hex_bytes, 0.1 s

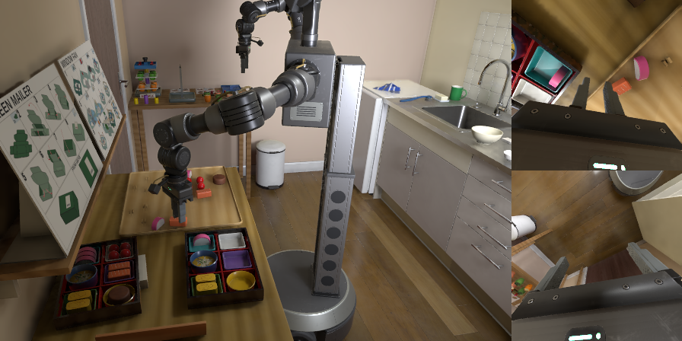R -50 404 2068, 0 100 0, -11 0 -99, 110. L -231 672 1052, 0 100 0, -63 0 78, 26. Base. Camera 753, 1 43 90, 100 -2 0

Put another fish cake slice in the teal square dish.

80080080080080080000081F8978057FE800716C32800800800
